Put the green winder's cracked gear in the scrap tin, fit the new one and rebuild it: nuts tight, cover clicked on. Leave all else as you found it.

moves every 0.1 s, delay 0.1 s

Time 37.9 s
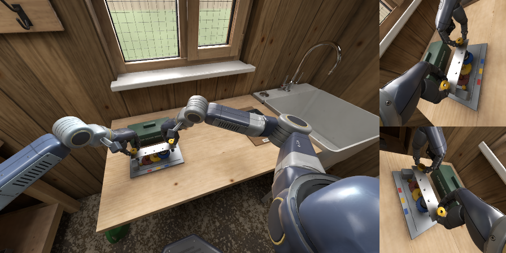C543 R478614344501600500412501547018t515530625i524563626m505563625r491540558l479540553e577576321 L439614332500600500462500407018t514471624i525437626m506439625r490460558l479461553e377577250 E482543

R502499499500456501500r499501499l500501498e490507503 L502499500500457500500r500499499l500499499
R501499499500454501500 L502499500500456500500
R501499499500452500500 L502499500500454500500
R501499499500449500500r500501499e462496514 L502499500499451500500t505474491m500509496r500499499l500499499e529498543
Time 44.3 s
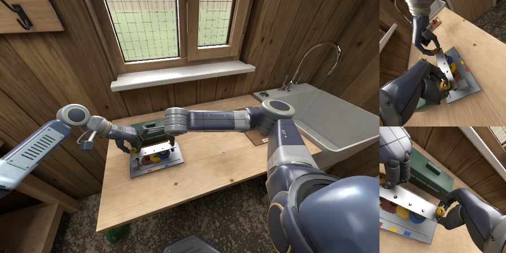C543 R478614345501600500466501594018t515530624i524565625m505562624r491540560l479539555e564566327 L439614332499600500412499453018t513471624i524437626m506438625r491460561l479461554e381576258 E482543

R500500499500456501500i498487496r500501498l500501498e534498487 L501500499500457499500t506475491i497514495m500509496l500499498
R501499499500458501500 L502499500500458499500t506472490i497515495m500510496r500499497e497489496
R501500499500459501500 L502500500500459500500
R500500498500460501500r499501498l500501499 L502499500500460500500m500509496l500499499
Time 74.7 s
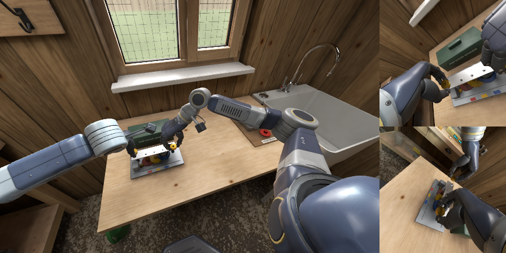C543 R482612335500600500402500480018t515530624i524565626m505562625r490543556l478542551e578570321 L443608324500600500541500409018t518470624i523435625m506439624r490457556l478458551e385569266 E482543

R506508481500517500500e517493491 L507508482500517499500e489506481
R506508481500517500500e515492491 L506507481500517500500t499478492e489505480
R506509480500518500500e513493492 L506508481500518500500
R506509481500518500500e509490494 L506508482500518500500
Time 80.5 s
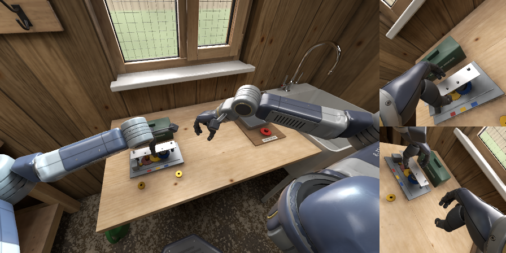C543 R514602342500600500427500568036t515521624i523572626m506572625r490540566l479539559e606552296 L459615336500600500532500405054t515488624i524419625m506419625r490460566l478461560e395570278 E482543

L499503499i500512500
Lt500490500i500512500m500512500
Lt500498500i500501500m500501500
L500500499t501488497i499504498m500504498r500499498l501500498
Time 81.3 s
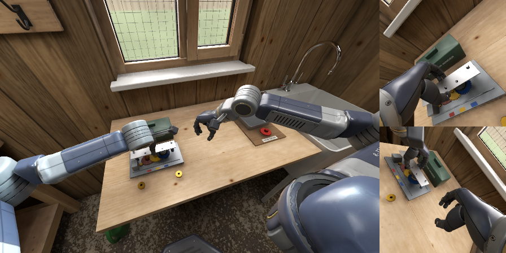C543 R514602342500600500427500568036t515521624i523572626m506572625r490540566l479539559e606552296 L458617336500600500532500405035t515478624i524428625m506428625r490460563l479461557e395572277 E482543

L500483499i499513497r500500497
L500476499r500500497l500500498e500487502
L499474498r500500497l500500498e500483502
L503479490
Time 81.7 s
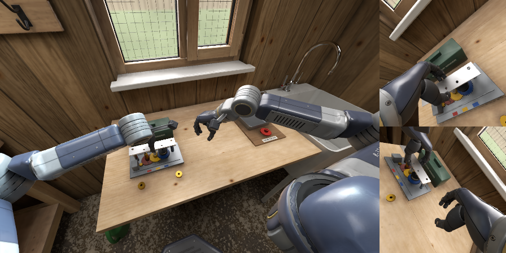C543 R514602342500600500427500568036t515521624i523572626m506572625r490540566l479539559e606553296 L459610336500600500532500405035t515479624i524429625m507428625r490460560l479461554e395569278 E482543

L508490475m499511497r500499498l500499498
L513503463
L516515456e503508502
L516524456r499499499l500499499e505512503
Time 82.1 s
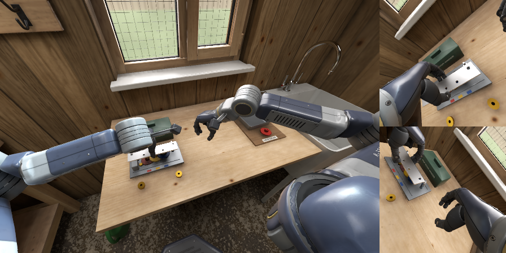C543 R514601342500600500427500568036t515521624i523572626m506572625r490540566l479539559e606552296 L463608324500600500532500405035t515479624i524429625m506428625r491460558l479460552e396567278 E482543

L514529461500501500500e507517503
L511532472e507519502
L506534484500500500500r500499499l500499499e503519499
L502530492e503513498
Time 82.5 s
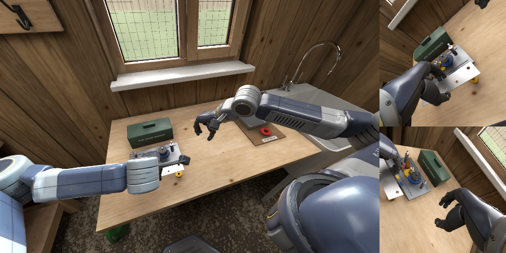C543 R514602342500600500427500568036t515521624i523572626m506572625r490540566l479539559e606553296 L468622310500600500531500405035t515479624i524429625m506428625r490459557l478459552e398573280 E482543

L500521496
L500511499r500498499
L499504499
hold
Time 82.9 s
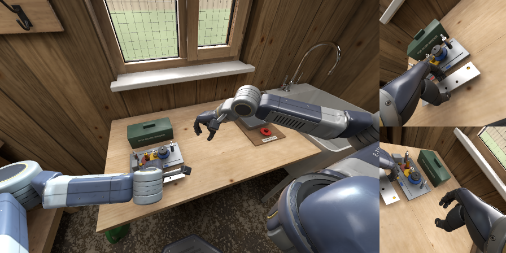C543 R514602342500600500427500568036t515521624i523572626m506572625r490540566l479539559e606553296 L469630309500600500531500405035t515479624i524429625m506428625r490457556l478458551e399578279 E482543

hold
L500500499
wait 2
L500501499t501488498i499506499m500506499
Lt501500500i500500501m500501500
Lt500501500i500498500m500499500
R497499498t500496500i500504500m500504500 L500500499t500502500i500497500m500497500
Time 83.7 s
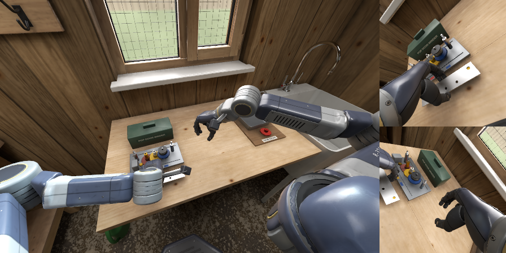C543 R514602342500600500427500568036t515521624i523572626m506572625r490540566l479539559e606553296 L469630309500600500531500405038t515481624i524428626m506428625r490457556l478458551e399578279 E482543

R484502497500501500500t500493500i500508500m500507500 Lt500503500i500496500m500496500
R468504496500503500500t500493500 L499496499t500507500i500493500m500492500r500501502l500501501
R456506494500504499500m500504500e466489537 L498482499i500494500r500504504l501503503
R451507493501505499500e457490540 L494469499500501500500t500495500i500504500m500504500r500503510l501503509
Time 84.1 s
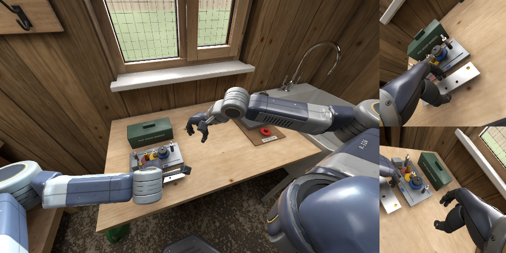C543 R504603341500600499429500570049t515515625i523579626m506579625r490540566l479539559e601551302 L469629309500600500531500405049t515485624i524422626m506421626r490457556l478459551e399578279 E482543

R449507494501505500500e453495538 L481468499500505500500t500490499i499507499m500506499l501502507
R450507494500505501500e450497533 L466472500500510500500t500495500i500503500m500503500l500500505
R449507493500505500500 L456480500500513500500t500497500i500502500m500502500
R452508493501505500500 L451486501500514500500t501490498i500506499m500506499r500500499l500499499
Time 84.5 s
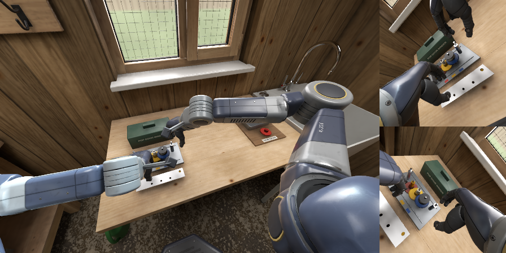C543 R482607339500600500434500575051t515514625i523580626m506580625r490540566l479539559e581548319 L458616309500600500521500402039t515480624i524426625m506425625r490460566l479461559e389571271 E482543

R465515494 L450489501500515500500t500498500i500502500m500502500r500500501l501500500e462495428
R481520496500502500500 L450489501500515500500t501489498i499506499m500506499r500500498l500500499e472496428
R493513498 L451488501500514500500t499505501i500498500m500499500r500500501l500500501e482498434
L453489501501514500500i500498500m500499500e491498444
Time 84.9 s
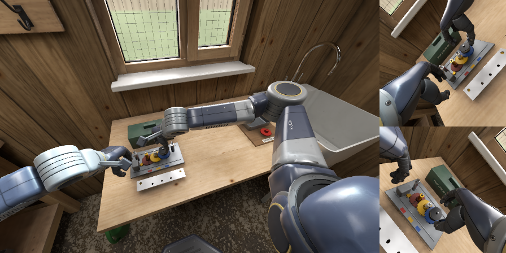C543 R469614337501600500438501578051t515514625i523580626m506580625r490540566l479539559e564552327 L436611310500600500499500400027t516472623i523431625m506430625r490460565l479461559e373569241 E482543

L461491501501512500500e496500459
L471493501500509500500
L485497500500505501500
hold
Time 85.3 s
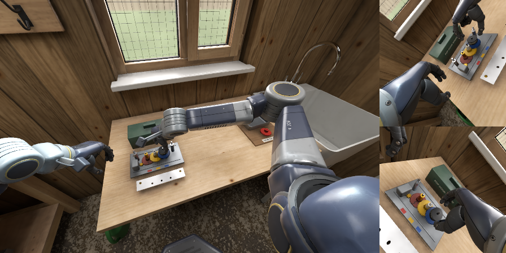C543 R468614338500600500438500578051t515514625i523580626m506580625r490540566l479539559e563552327 L421607311501600500483500401035t515478624i524428625m506428625r490460566l478461559e370568222 E482543

hold
L502499499
L501499499
hold
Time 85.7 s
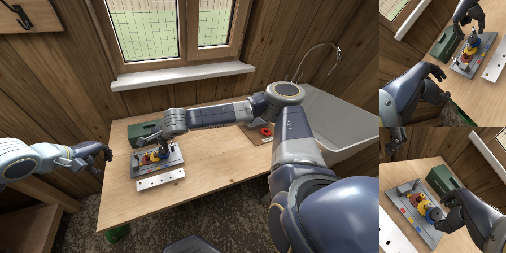C543 R468614337500600500438500578051t515514625i523580626m506580625r490540566l479539559e563552327 L420607311500600500482500402035t515478624i524428625m506428625r490460566l478461559e370569221 E482543

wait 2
L502500500
R502500500
L502500499
hold
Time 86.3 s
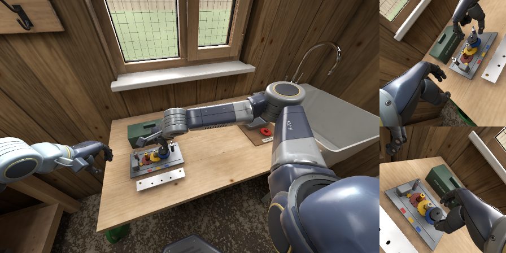C543 R469614338500600500438500578051t515514625i523580626m506580625r490540566l479539559e563552327 L420607311500600500482500402035t515478624i524428625m506428625r490460566l478461559e370569222 E482543

hold
hold
R501508499
R502516499
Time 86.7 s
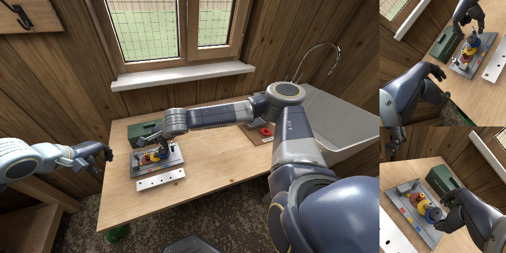C543 R469615338500600500438500578051t515514625i523580626m506580625r490540566l479539559e563552327 L421608311500600500482500402035t515478624i524428625m506428625r490460566l478461559e370569222 E482543

R502515499500500501500
R502511499t500506500i500495500m500496500e499503500
R501506499t500513500i500488500m500488500e499500500
Rt500513500i500488500m500488500e498501500
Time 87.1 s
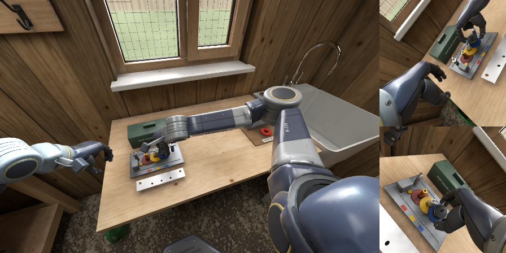C543 R469621337500600500438500578046t515516625i523578626m506578625r490540566l479539559e563555327 L421607311500600500482500402035t515478624i524428625m506428625r490460566l478461559e370569222 E482543

Rt500504500i500495500m500495500
Rt500504499i500497499m500499499
Rt501506498i500497499m500499499r500500498l500500498
Rt501508498i500495499m500497499r500500497
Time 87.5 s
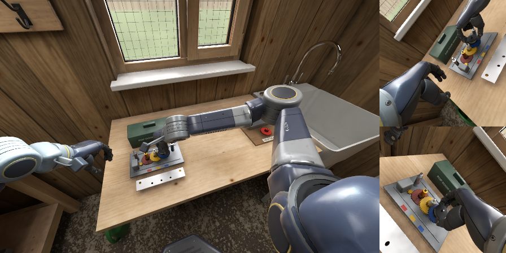C543 R469620338500600500438500578030t515525624i524569626m506569625r490540566l479539559e563555327 L421607311500600500482500402035t515478624i524428625m506428625r490460566l478461559e370568222 E482543

Rt501508498l500500497
Rt501508499i499495499m500497500r500500497
Rt501509498i499494499m500496499r500500497l501501498
Rt501511498l501501498
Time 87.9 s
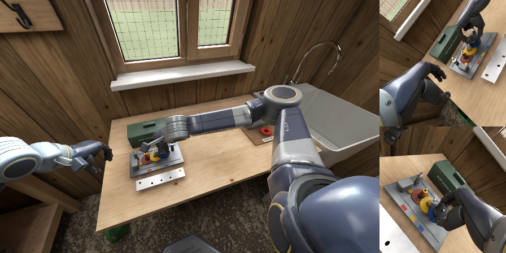C543 R469620338500600500438500578027t515526624i524568625m506568625r490540562l479539556e563555327 L421607311500600500482500402035t515478624i524428625m506428625r490460566l478461559e370568222 E482543

R501498499t501509498r500500497l501501498
R501486499l500500498
R501473500t501509498r500501497l500500498
R501468499l500500498
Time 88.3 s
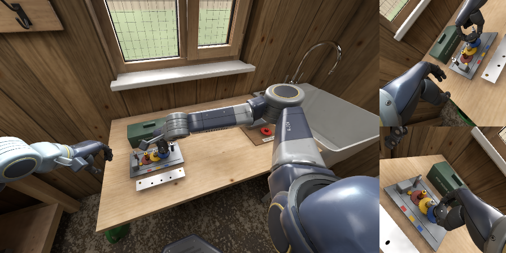C543 R469616337500600500438500578026t515526624i524568626m506568625r491540559l479540554e564554327 L421607311500600500482500402035t515478624i524428625m506428625r490460566l478461559e370568222 E482543

R503468500500499500500e504481496
R516474504500497500500r499501499l500501499
R531484508500495500500
R542500511500493500500
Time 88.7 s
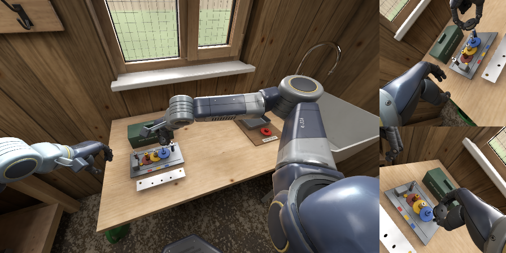C543 R474604339500600500436500576026t515527624i524568626m506568625r490541557l479541552e569547325 L421607311500600500482500402035t515478624i524428625m506428625r490460566l478461559e371568222 E482543

R547513513500491500500r500501499l500501499e550513477
R545523512500490501500e545519475
R539529510500491500500e537521477
R528531507500494500500t502511497i499493498m500495498
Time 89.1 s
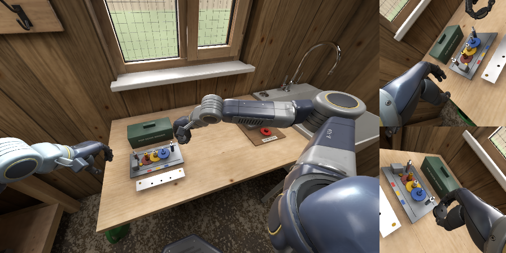C543 R493612345499600500426499567026t515527624i524568626m506568625r490542556l478542551e589553315 L420607311500600500482500402035t515478624i524428625m506428625r490460566l478461559e370569222 E482543

R518532505t502513497i499492498m500494498
R510533503t501509498i499494498m500496498
R505532501i499494499r500501500e501517499
R502525499
